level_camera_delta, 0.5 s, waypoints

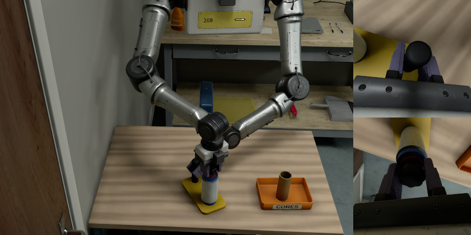R 107 982 1077, 0 100 0, 85 0 52, 37. L 57 1078 1172, -71 51 -49, -57 0 82, 24. Base. Camera 2004, 0 58 81, 100 1 0

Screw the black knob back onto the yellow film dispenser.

R500500500500627500491 L500500500500500500492 B500500500
